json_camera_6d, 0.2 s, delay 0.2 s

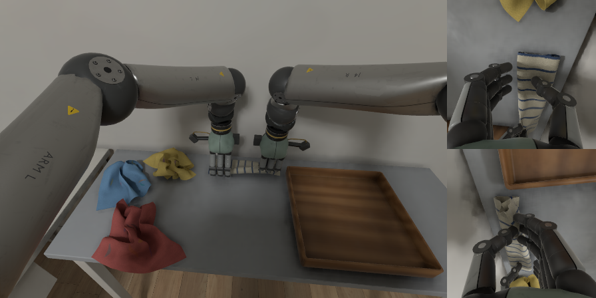R 143 55 701, 0 66 75, -10 75 -65, 0, tips 0 -14 144, 23 -4 145, 0 2 148, -23 -2 145. L -5 60 721, 0 80 60, 10 -60 79, 32, tips 0 26 145, 23 -24 147, 0 -24 147, -23 -24 147. Base. Camera 551, 0 -76 -66
{"right": {"position": [0.143, 0.055, 0.701], "rotation": [0.994, 0.081, -0.067, -0.105, 0.749, -0.654], "gripper": 0.000, "thumb": [0.000, -0.014, 0.144], "index": [0.023, -0.004, 0.145], "middle": [0.000, 0.002, 0.148], "ring": [-0.023, -0.002, 0.145]}, "left": {"position": [-0.005, 0.060, 0.721], "rotation": [-0.995, -0.056, 0.082, 0.099, -0.602, 0.792], "gripper": 0.032, "thumb": [0.000, 0.026, 0.145], "index": [0.023, -0.024, 0.147], "middle": [0.000, -0.024, 0.147], "ring": [-0.023, -0.024, 0.147]}, "base": [0.000, 0.000, 0.000]}

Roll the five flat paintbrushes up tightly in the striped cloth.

{"right": {"position": [0.143, 0.055, 0.700], "rotation": [0.994, 0.080, -0.067, -0.105, 0.749, -0.654], "gripper": 0.000, "thumb": [0.000, -0.009, 0.142], "index": [0.023, -0.004, 0.145], "middle": [0.000, -0.005, 0.145], "ring": [-0.023, -0.002, 0.145]}, "left": {"position": [-0.006, 0.063, 0.724], "rotation": [-0.995, -0.057, 0.081, 0.099, -0.602, 0.792], "gripper": 0.032, "thumb": [0.000, 0.026, 0.145], "index": [0.023, -0.024, 0.147], "middle": [0.000, -0.023, 0.147], "ring": [-0.023, -0.024, 0.147]}, "base": [0.000, 0.000, 0.000]}
